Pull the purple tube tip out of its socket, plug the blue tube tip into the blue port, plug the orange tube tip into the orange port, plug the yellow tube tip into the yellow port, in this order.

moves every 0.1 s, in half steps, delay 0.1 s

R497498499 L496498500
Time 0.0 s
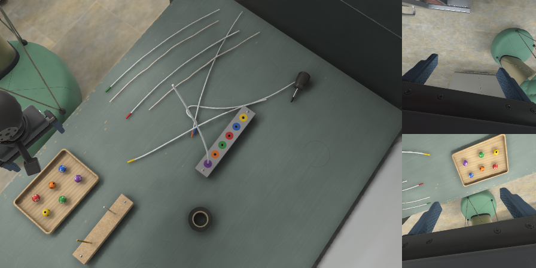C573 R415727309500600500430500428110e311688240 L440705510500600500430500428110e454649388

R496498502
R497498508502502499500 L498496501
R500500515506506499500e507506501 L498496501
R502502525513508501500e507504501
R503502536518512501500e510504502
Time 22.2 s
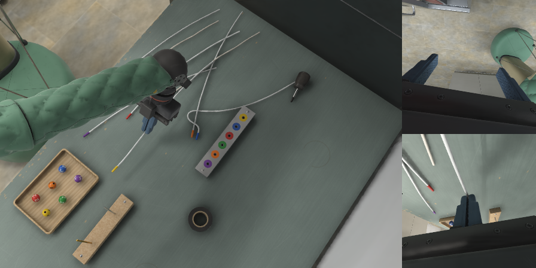C573 R466772335472587459581499442002e381676297 L440705510499600500430500428110e453649387

R471532513e507526497
R487538506e514534502
R496530500e513530505
R497514499500500500516
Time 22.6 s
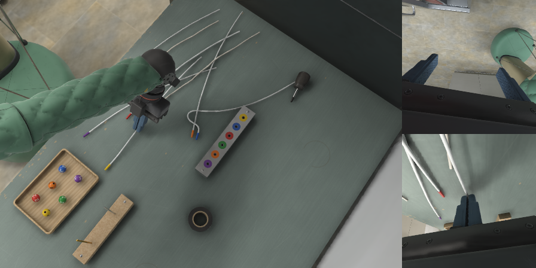C573 R461780337472587459582500443002e380679295 L440706510499600500430500428110e453649387

R496504502
hold
hold
hold
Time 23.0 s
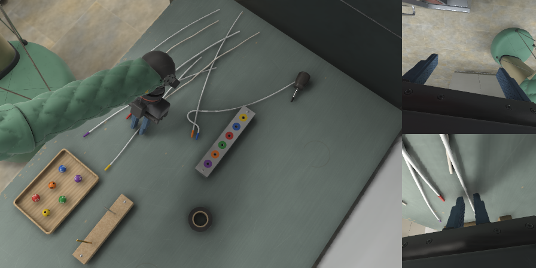C573 R461781337472587459582500443018e380679295 L440705510500600500430500428110e453649387

hold
hold
hold
hold
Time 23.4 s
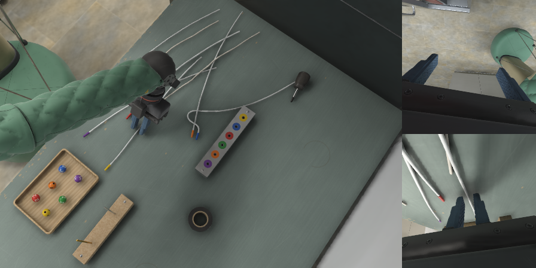C573 R461781337472587459582500443018e380679295 L440705510499600500430500428110e453649387

hold
hold
hold
hold
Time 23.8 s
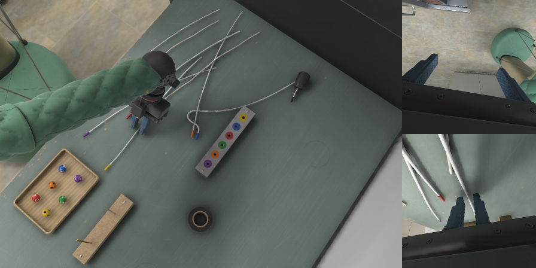C573 R461781337472587459582500443018e380679295 L440705510500600500430500428110e453649387

hold
hold
hold
hold
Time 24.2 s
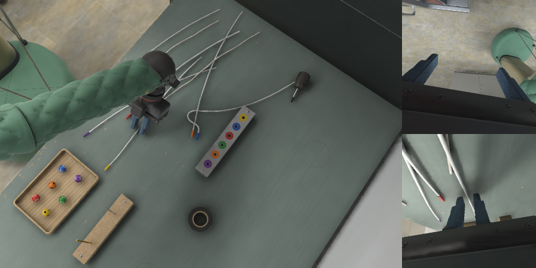C573 R461781337472587459582500443018e380679295 L440705510500600500430500428110e453649387

hold
hold
hold
hold
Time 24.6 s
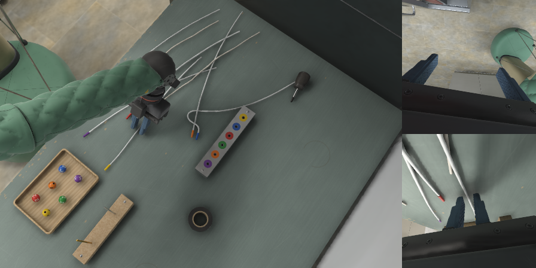C573 R461781337472587459582500443018e380679295 L440705510500600500430500428110e453649387

hold
R497486499
R501474502500498500500
R523466512498492501500
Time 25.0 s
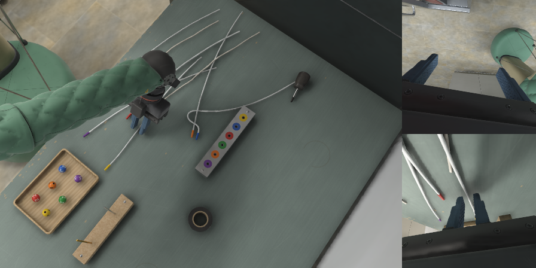C573 R461779337472587459582500443018e380679295 L440705510499600500430500428110e453649387

R547468527495482502500
R572480540491474504500e552516584
R587494545489468505500e559526599
R582506542491470504500e554538592
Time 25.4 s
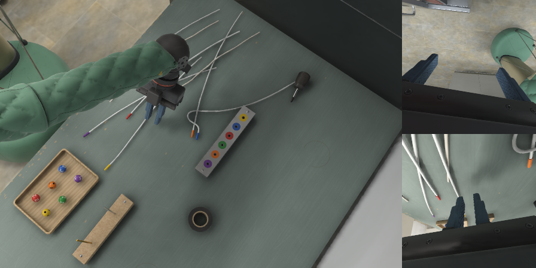C573 R476774344477583449591500459018e389679310 L440706510500600500430500428110e453649387

R569514533492476501500e545544578
R544522516496486500500e532544552
R523526503
R515518494499498498500
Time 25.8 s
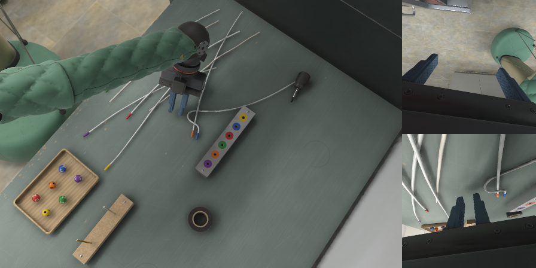C573 R486779349482581444595500469018e394684320 L440706510500600500430500428110e453649387

R515504494e511542506 L497496499
R514498496e512548501
R509496496e510540502
R505482496 L496498502
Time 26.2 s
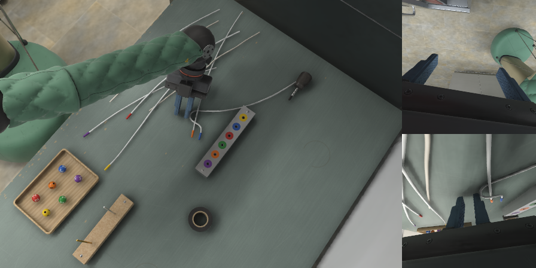C573 R490780348482581444595500470018e396691320 L440705510500600500430500428110e453649387

R505468496497496499500
R520464487494488501500
R537468479490482502500
R529480483492486501500e512524521
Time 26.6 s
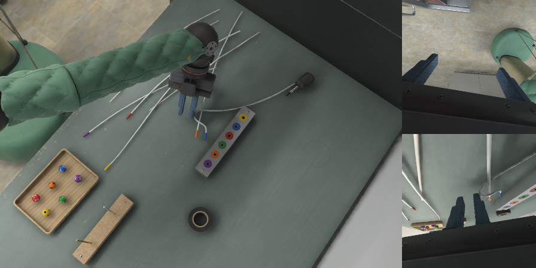C573 R495774345486578439597500477018e396689322 L440705510500600500430500428110e453649387

Re506538499
Re507550490
R506494493497498499497e507552497
R526492484492488501500e514546518
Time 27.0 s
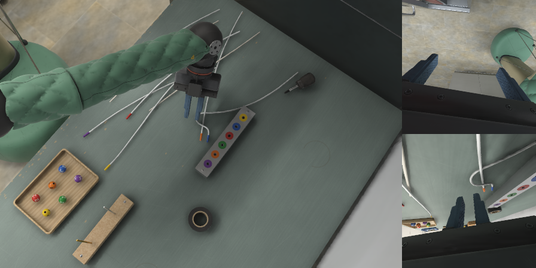C573 R497773344488578438598500480018e396693320 L440705510499600500430500428110e453649387

R535492480488484503500
R525494487492488501500
R512496493496494500500
hold
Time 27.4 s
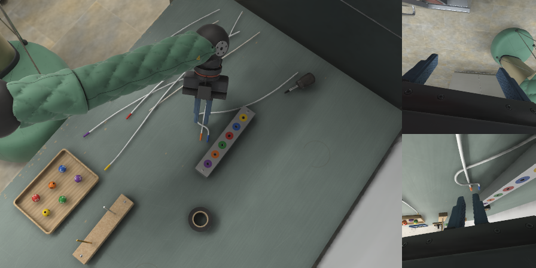C573 R504773340492573432599500488015e398697323 L440706510499600500430500428110e453649387

R497496499499498498500
hold
hold
hold
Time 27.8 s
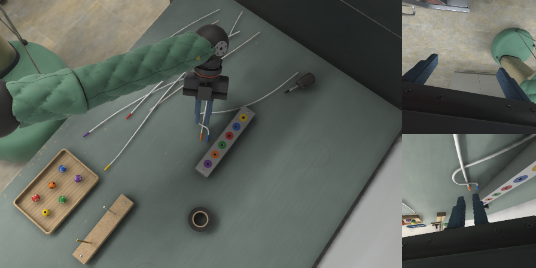C573 R504772340493573432599500489015e398697322 L440705510500600500430500428110e453649387

hold
hold
hold
hold
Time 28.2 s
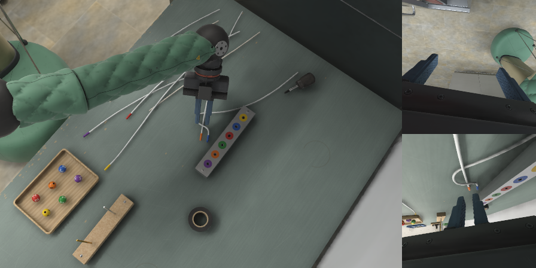C573 R504773340493573432599500489015e398697322 L440706510500600500430500428110e453649387

hold
hold
hold
hold
R502496504501496497503
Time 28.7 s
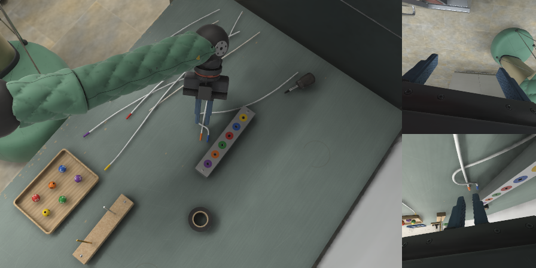C573 R504772340493573432599500489015e398697322 L440706510500600500430500428110e453649387

R506492508501490497509
R515488515499480494500
R525486522498470490511
R529484526500464489500
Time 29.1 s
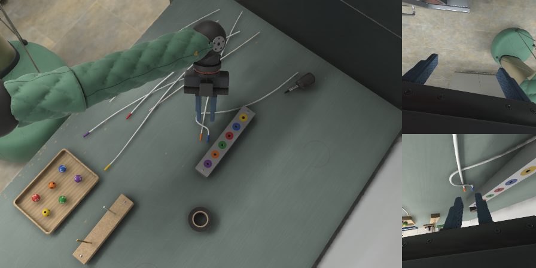C573 R507771343503573432600496500030e398695322 L440706510500600500430500428110e453649387

R529482526500464489506
R530482528500464489500e498492501
R531484530499462487507e498490501
R531484530499462487500
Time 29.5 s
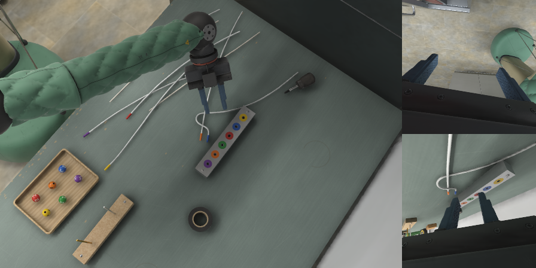C573 R515768350530571436594488531043e396689320 L440706510500600500430500428110e453649387

R529484531500464489506
R529484531501464488500
R530486528501464488506
R532490528500464489500
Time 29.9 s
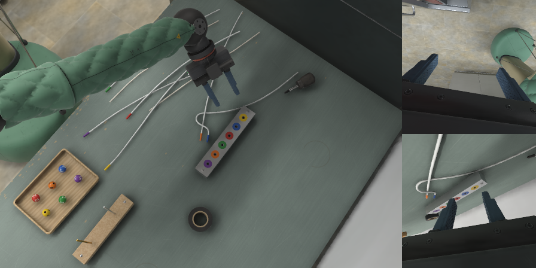C573 R522765356552567447581481555055e394687317 L440706510500600500430500428110e453649387

R531492530499462487507e499510492
R531494530499462487500e501514493
R532496528500464489507e500522491
R533498529500462489500e502528490
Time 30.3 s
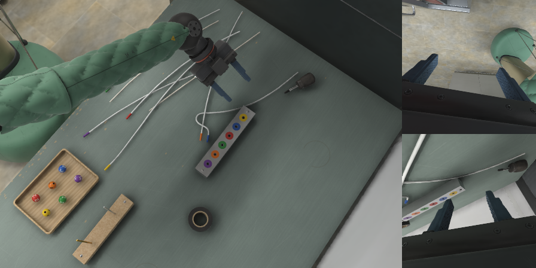C573 R530765363569562463561476575069e393688314 L440706510500600500430500428110e453649387

R532498528501462487507e505530491
R532498528501464487500
R531500530500462489507
R531500530500462489500
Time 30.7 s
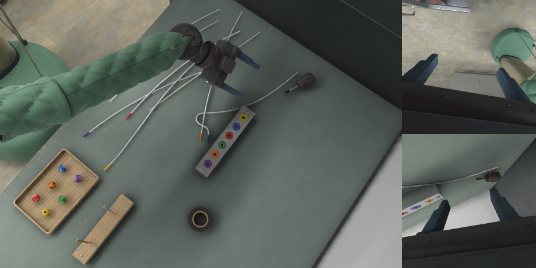C573 R536765368581556482539472588083e393690312 L440706510500600500430500428110e453649387

R530498528501464487507
R530498528501464487500
R527498527500464489507
R527500527500464489500
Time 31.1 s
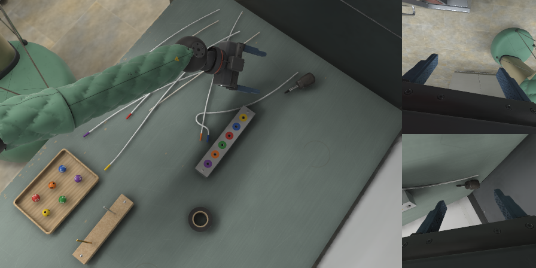C573 R544766374587549505512471595097e393696310 L440706510500600500430500428110e453649387

R528500529501464487507
R528500529501462488500
R525502526500464489504
R520504522500472489500
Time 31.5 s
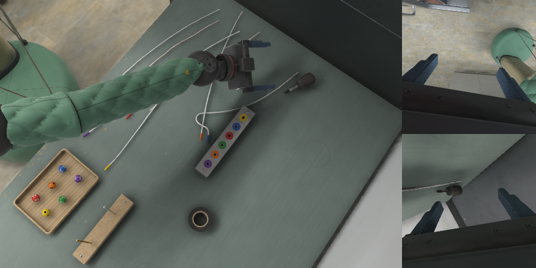C573 R551767381585541531479472594108e395700314 L440706510500600500430500428110e453649387

R516516517499480494500
R513524510500488496500
R512524503501494497500
R506524499
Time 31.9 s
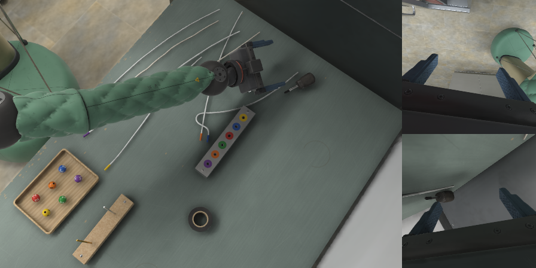C573 R555772384583538540468473591108e398705320 L440706510500600500430500428110e453649387

R502514499
R500508496
R502502495
R505498491
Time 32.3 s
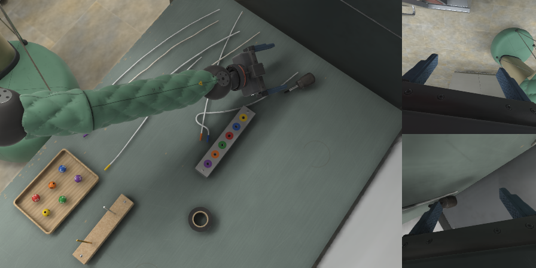C573 R557775383583538541468472591108e399707322 L440705510500600500430500428110e453649387

R507496490e510516528
R508496488e510526524
R507498486e507528521
R510498487e508534523
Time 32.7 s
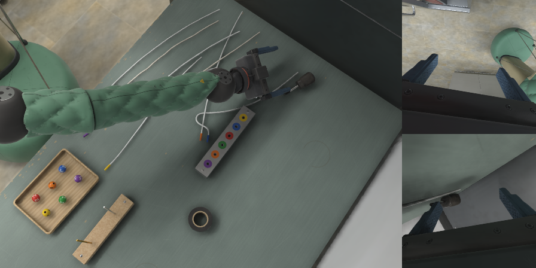C573 R559774381583538541468472591108e399708323 L440706510500600500430500428110e453649387

R510496487e509540520
R508498488e509540520
R508498488e509542520
R505496491e508538518
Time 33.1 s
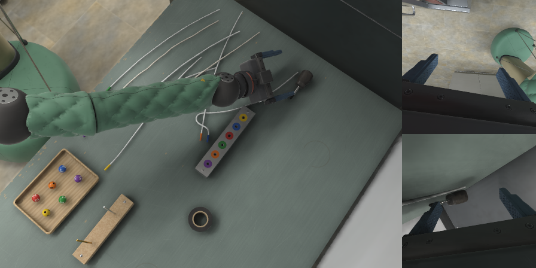C573 R562775378583539541468472591108e400712323 L440705510500600500430500428110e453649387

R501496493e508532518
Re507526516
hold
hold
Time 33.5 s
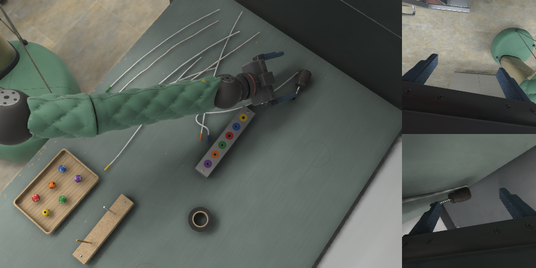C573 R563775377583538540469472591108e400714323 L440705510500600500430500428110e453649387

hold
hold
R490494502500502500500
R482492504499506498494
R471484504499514492500
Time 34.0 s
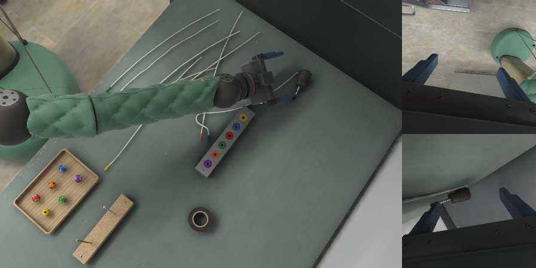C573 R561774377584538539470473592108e399711322 L440706510499600500430500428110e453649387

R465474505497524488487
R462472499498530490500
R464474494499532494493
R464480483500536500500e502450525
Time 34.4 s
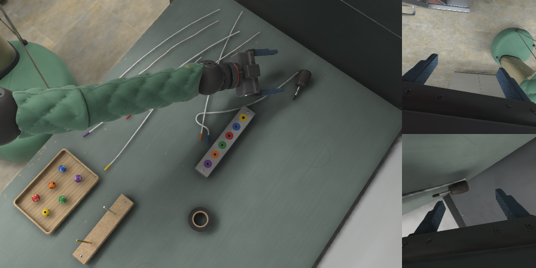C573 R555770378592533523485475596088e398701320 L440705510500600500430500428110e453649387

R464486472501538506492e500460520
R463490466503536512500e499472513
R463490466504536514493e499484507
R463492466504536514500e501504497
